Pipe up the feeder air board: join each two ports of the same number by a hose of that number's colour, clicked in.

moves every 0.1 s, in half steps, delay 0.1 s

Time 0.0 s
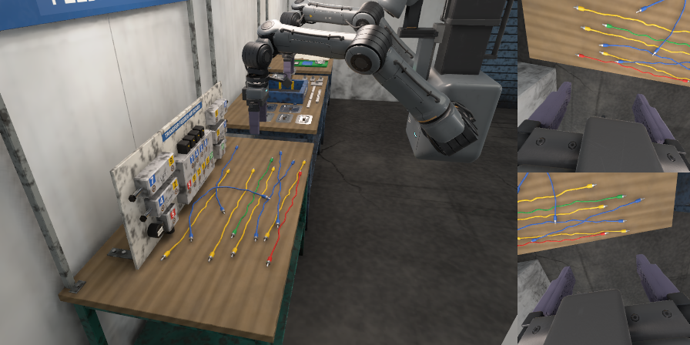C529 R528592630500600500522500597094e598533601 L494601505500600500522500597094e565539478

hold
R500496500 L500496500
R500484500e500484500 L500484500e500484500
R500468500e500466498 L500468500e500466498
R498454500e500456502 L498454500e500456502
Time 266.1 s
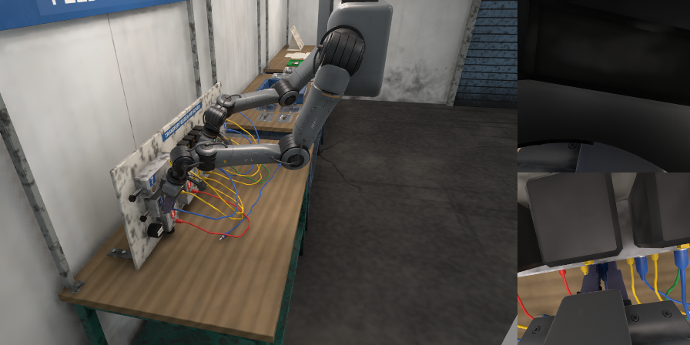C529 R432668577464593509523500597014e522608621 L414673496464593508522501597014e520623506

R479490509501500506500 L479490509501502506500
R491494504501500504500 L491494504503500503500
R498498500500500502500 L498498502502500502500
R502498500 L502498502
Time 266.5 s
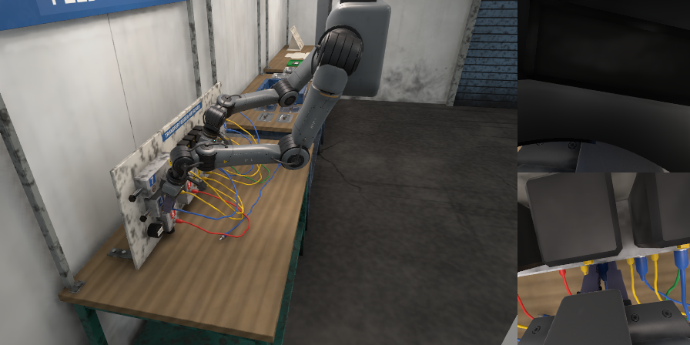C529 R432668577463593508523500597014e523609621 L414673496464593508522500598014e522624506

R504500501500500502512 L504500501500500500512
hold
R502498500 L502500502
hold
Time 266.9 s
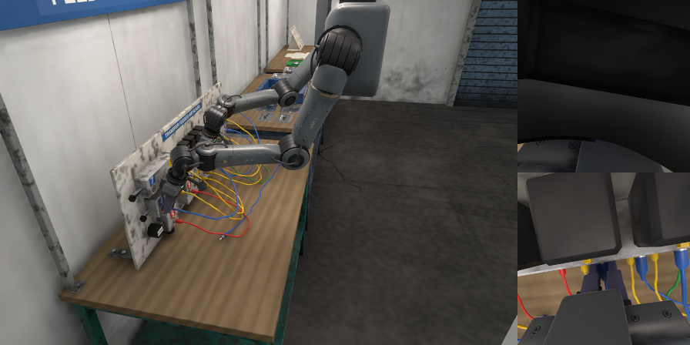C529 R432668577463592508522500597020e523610622 L414673496464593508522500598016e523624506

hold
R502502502
hold
hold
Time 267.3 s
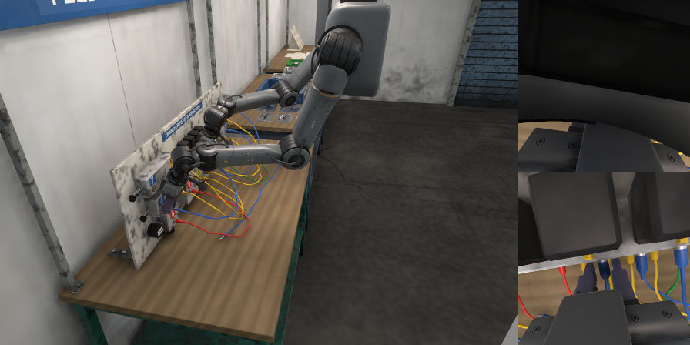C529 R432668577463592508522500597026e524610622 L414673496464593508522500598026e523624506

hold
R514482499e504504501 L518486496
R531462499 L539474493
R555458506 L566468491499500496500
R574464518 L584466491499500494500
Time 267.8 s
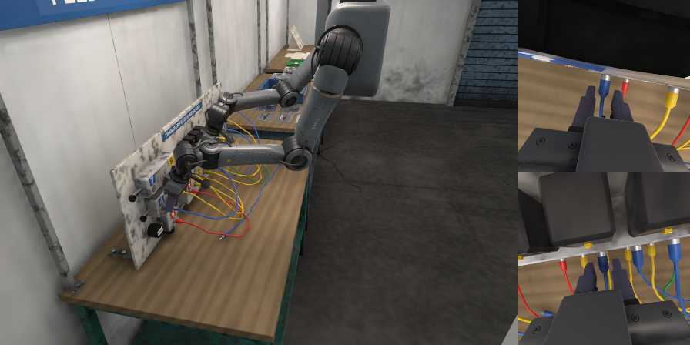C529 R437662577462592508522500597026e529614622 L420669495464593508522500598026e530626505

R586480536502508500500 L596470497498494492500
R587500550502516500500 L601480504500486490497
R583512557500526498500 L599490510500480490500
R575516561500534498500 L594496516500474490500
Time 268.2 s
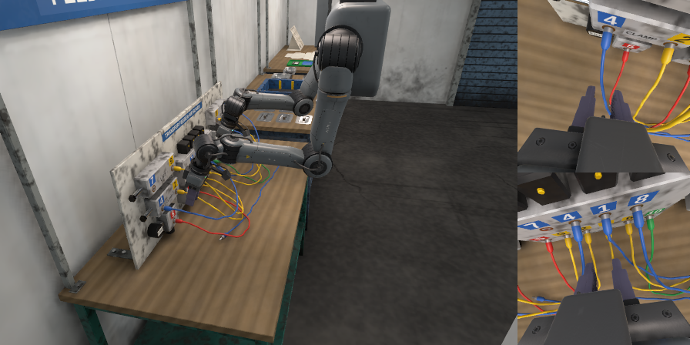C529 R455659585463592512530500595026e548624623 L441663494469595505515500599026e547630496

R566516557500536500500 L582502518500470490500
R557514555500536500500 L571506525500470490500
R553514554502536500500 L565508532500470492500
R551514552502536500500 L562510537501468494500
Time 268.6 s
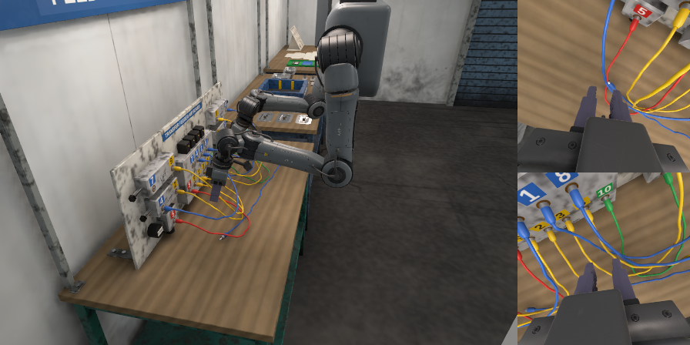C529 R469663598468593521555500584026e561627629 L458664499475597498493500600023e556628477

R551514552500536500500e545504517 L555512543503470493500
R551514554500536500500 L548512551503470495500
R551516554500536500500 L541510556502470498500
R549516554500536500500 L538510557502470498500
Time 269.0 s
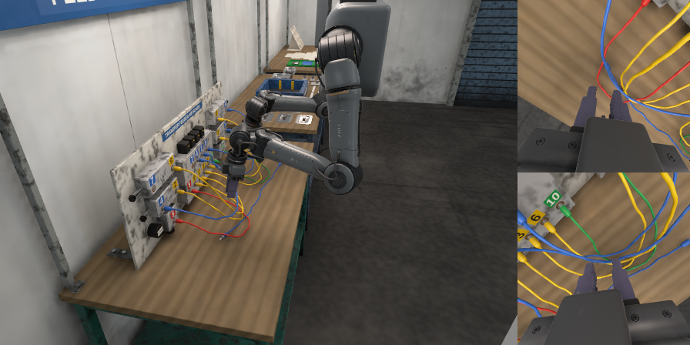C529 R481666609475592529576500565026e572627633 L470666509480598494470500595023e552624463

R549514554500536500500 L532512560500468500500
R549516554500536500500 L527514564500468502500
R549518554500538500500 L525514564498470502500
R551518554500538500500 L521516567498470502500
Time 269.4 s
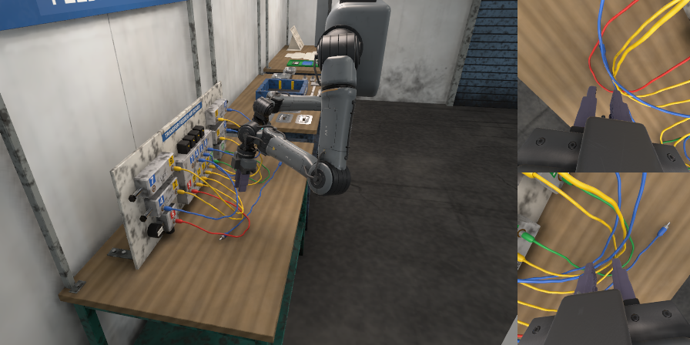C529 R492669621484593534591501542026e582626637 L477669522481598488448500586023e538622460

R549518553500536500500e543496507 L517516564497470505500
R551520552500536498500 L517518566497468505500
R550522550500536498500 L516520562497468505500
R550524550502536500500 L517524564495470505500
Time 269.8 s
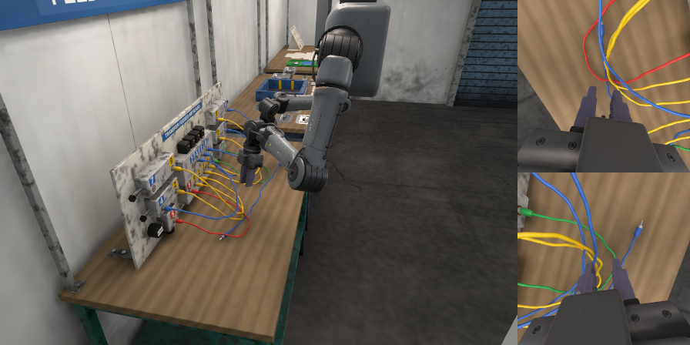C529 R504674634496593537599500511026e591625639 L482674538481596480428500569023e524622468

R548530549502536500500 L516530562495470505500
R547536547500536500500 L516536560495470505500
R549552544500534500500 L514552554493470504500
R549566542500532500500 L513570550493472504500
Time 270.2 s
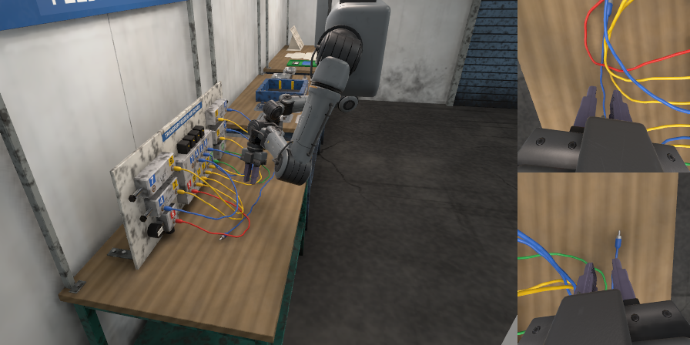C529 R515683644506593537599500484026e598622641 L485682551483594471414500551023e519623484

R537578535500524500500 L511580539495480503500
R525582521500516500500 L509582523497488503500
R512568509 L504568509498494502500
R505548505500502502500 L501550504500498500500
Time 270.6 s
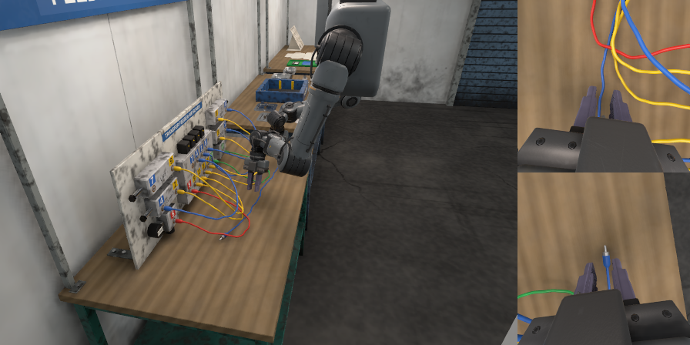C529 R521698650511592536596500471026e598620647 L487698557485593466409500541023e525626497

R500526502 L500526502
hold
L500500498
hold
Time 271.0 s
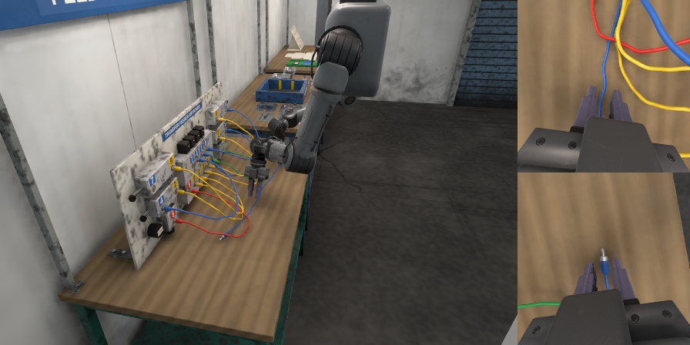C529 R521703650511592537596501471026e597620649 L487703557485593466409500540023e527626499

hold
hold
R498514498500502500497 L497512503500504500500
R495528497500504500500 L495528503500510500500
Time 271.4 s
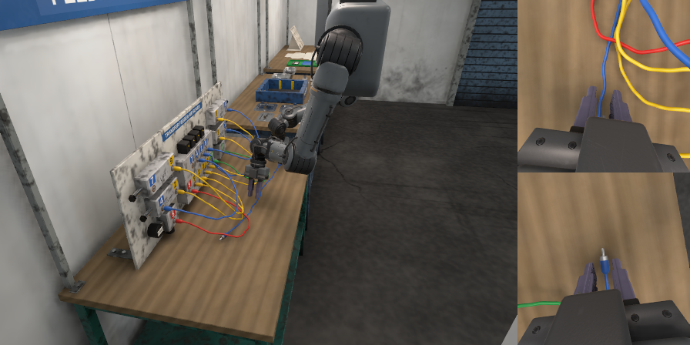C529 R521705650511592536595500470026e596620649 L487705558484593466409500542023e527626499

R496538499500506500500 L497538503500512500500
R498540498498506500500 L498538502500510500500
R500534498 L500532502500506500500
R500522500e483498508 L500524500
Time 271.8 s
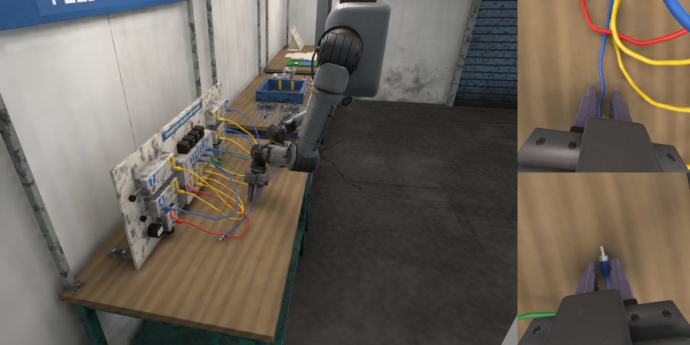C529 R520712650512593535594500467023e592621648 L486712558483593467412501548023e530627502

R500510500e489498507
R498502502 L500502500
hold
R502500500500500500477
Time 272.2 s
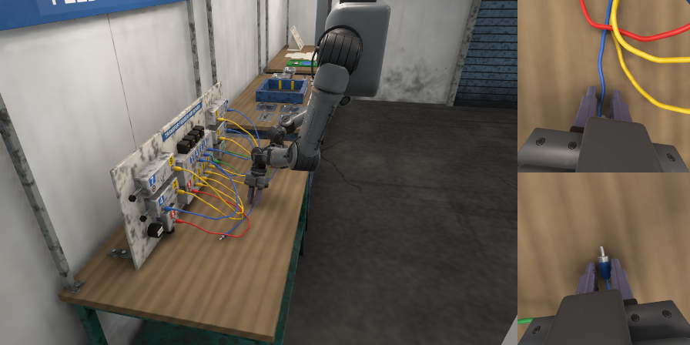C529 R520713650512593535594500467023e591621649 L486713558482593467412501548023e531627503

hold
hold
hold
hold
hold
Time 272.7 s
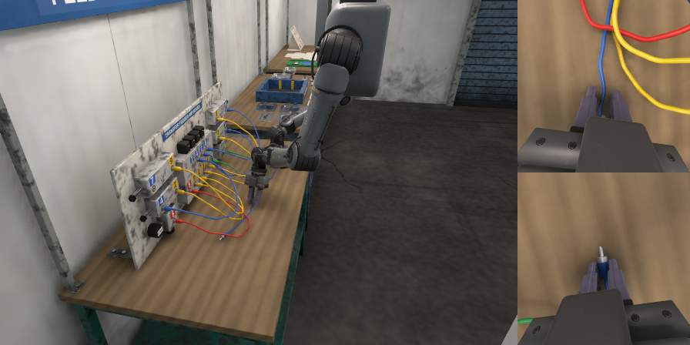C529 R521713650512593535594500467014e591620649 L486713558482593467412501548023e530627503

hold
hold
R504490509
R511478522 L498500502500500500505
R518474541
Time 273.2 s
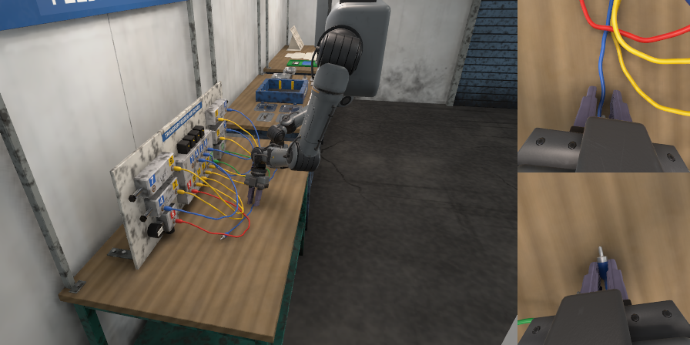C529 R522711652512593535594501467014e594620649 L486713558482593467412501548023e530627503

R523474556 L500500502500498502500
R524476570502498500500 L502500500500492502500
R526480578 L502500502500486500500
R525484583502496500500 L503500503500486498500
